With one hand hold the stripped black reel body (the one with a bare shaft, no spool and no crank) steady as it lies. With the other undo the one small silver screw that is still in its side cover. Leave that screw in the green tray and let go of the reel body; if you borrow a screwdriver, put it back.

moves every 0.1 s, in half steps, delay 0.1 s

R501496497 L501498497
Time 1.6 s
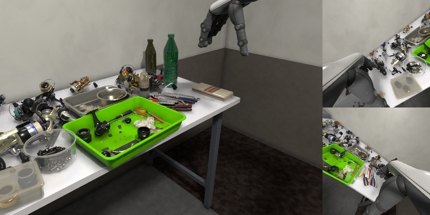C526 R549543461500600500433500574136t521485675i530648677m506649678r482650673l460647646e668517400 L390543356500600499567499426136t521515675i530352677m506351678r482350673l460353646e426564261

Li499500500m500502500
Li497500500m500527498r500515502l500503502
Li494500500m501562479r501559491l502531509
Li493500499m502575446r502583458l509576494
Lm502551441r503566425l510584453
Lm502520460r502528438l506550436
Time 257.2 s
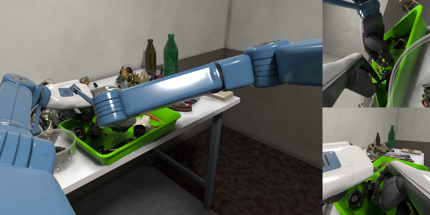C526 R445612444451582531545493589000t524558654i526575657m509563593r486560583l469558575e570543412 L430607452502580560410528466000t521447676i523422678m510437594r486441583l469442576e447550311

R506494477488496482500
R503498476488494482500e479486497
R505502475486494483500e479486497
R505504475486496483500
R504510478488496482500
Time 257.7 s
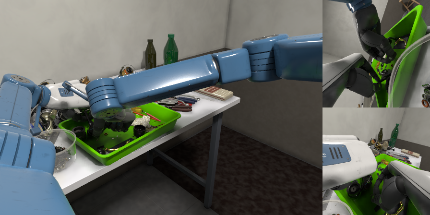C526 R447612437463591519540497591000t524558654i526575657m509563593r486560583l469558575e567539412 L430607452502580560410528466000t521447676i523422678m510437594r486441583l469442576e447550311

R502512482489496483500
R503514486
R503514491
R503512493
R499506496
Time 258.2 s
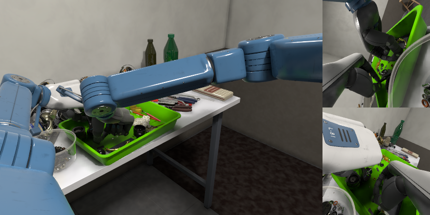C526 R448617433471595512539500592000t524558654i526575657m509563593r486560583l469558575e564540411 L430607452502580560410528466000t521447676i523422678m510437594r486441583l469442576e447550311

R499502496
R501500497
hold
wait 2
R501500497
R501502497
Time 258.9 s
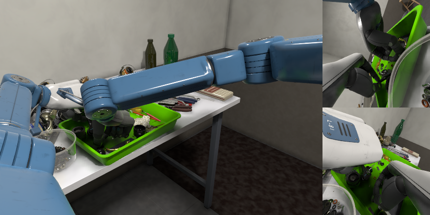C526 R448618433471595512538500592000t524558654i526575657m509563593r486560583l469558575e564541411 L430607452502580560410528466000t521447676i523422678m510437594r486441583l469442576e447550311

R499504498
R499502498
R501500497
R501500497
hold
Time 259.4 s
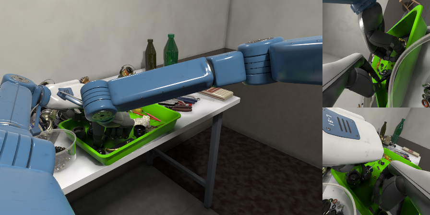C526 R448619433471595512538500592000t524558654i526575657m509563593r486560583l469558575e564542411 L430607452502580560410528466000t521447676i523422678m510437594r486441583l469442576e447550311

R501498497 L504496492
hold
hold
hold
hold
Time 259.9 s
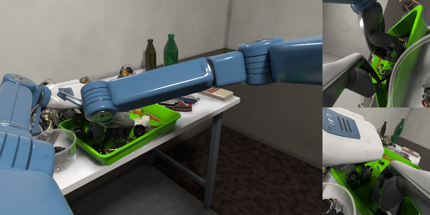C526 R448619433471595512538500592000t524558654i526575657m509563593r486560583l469558575e564542411 L430607452502580560410528466000t521447676i523423678m510437594r486441583l469442576e447550310

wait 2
Rt500502499i500498499m500499504r500499503l501498503
Rt500499500i500501500m500497506r500497505l501498505
Rt500496500i500503500m500497506r500496505l500500504
Rt500494500i499506500m500498505r500498504l500500504
Rm499500503r500500503
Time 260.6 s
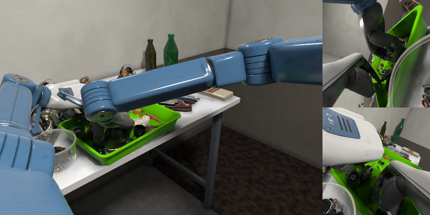C526 R448619433471595512538500592000t524557655i526577657m510560598r486556588l470557580e564542411 L430607452502580560410528466000t521447676i523423678m510437594r486441583l469442576e447550310

Rm499501503r500500503l500500502
Rt500498500r500500502l500500502
R501494497i500501500m500501503r500501502l500499502
R501490497
R499488498m500501502r500501502l501499501
